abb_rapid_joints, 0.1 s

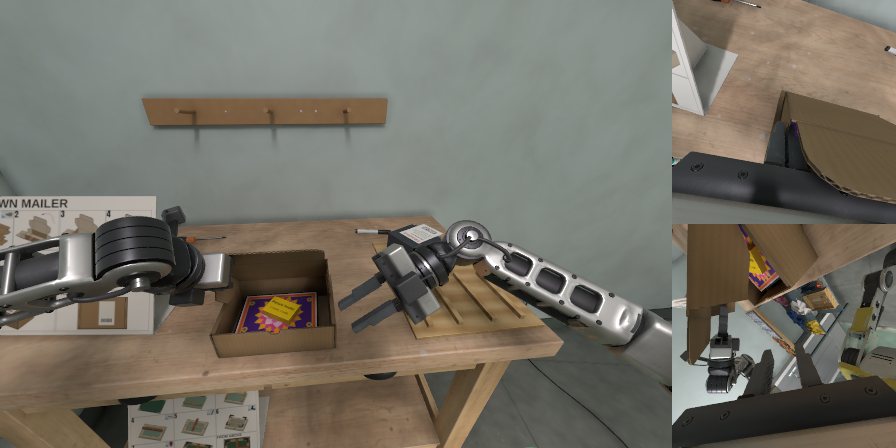R joints 53 48 -52 108 -61 66 66, 385 -55 1034, -18 86 -47, -45 -50 -74, 30. L joints 81 54 -78 125 -127 84 73, 480 188 1024, 61 0 -79, 3 -100 2, 2. Torso joints 429. Base. Camera 131 -8 1330, 88 -7 -47, -8 -100 0
T_ROB_R: MoveAbsJ [52.9,48.4,-52.0,108.3,-60.8,66.4,66.2], vmax, fine, tool0;
T_ROB_R: g_MoveTo 29.8;
T_ROB_L: MoveAbsJ [81.2,53.8,-78.4,125.2,-127.3,83.9,72.7], vmax, fine, tool0;
T_ROB_L: g_MoveTo 1.8;
Set_torso [428.6];
Set_base [0.0,0.0,0.0];

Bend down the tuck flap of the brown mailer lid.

T_ROB_R: MoveAbsJ [49.9,48.4,-46.8,106.9,-50.5,63.8,67.0], vmax, fine, tool0;
T_ROB_L: MoveAbsJ [81.1,53.8,-78.5,125.2,-127.5,83.8,72.9], vmax, fine, tool0;
T_ROB_L: g_MoveTo 0.0;
